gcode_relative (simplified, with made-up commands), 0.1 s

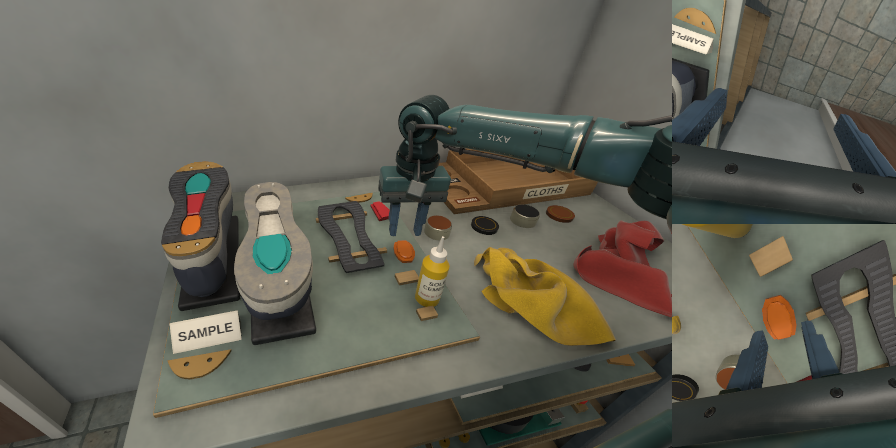R 525 -315 78, -1 1 -100, 30 95 1, 36. L 451 283 292, 0 0 -100, 0 100 0, 110. Base. Head -19 38. Camera 111 -29 469, 74 -26 -62, -33 -94 0

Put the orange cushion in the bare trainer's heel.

T1 G91 G1 X1.3 Y-4.6 Z-3.7
